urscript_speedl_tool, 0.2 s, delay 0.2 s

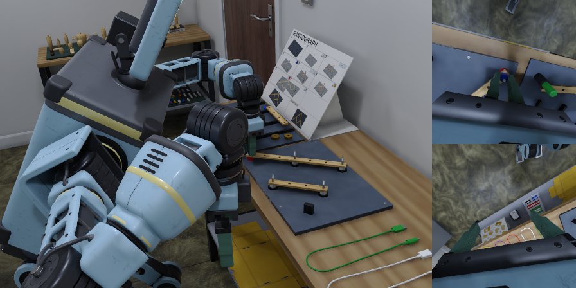R -21 513 613, 0 100 -1, 3 1 100, 110. L 54 704 1239, -1 100 0, -30 0 95, 17. Base. Camera 744, -4 48 88, 100 8 0

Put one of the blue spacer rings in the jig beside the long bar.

speedl(in_tool([0.000, 0.000, 0.000, 0.00, 0.00, 0.00]), a=5) # right
rq_move(0) # right
speedl(in_tool([0.000, 0.000, 0.000, 0.00, 0.00, 0.00]), a=5) # left
rq_move(189) # left
set_base([0.000, 0.000, 0.00])
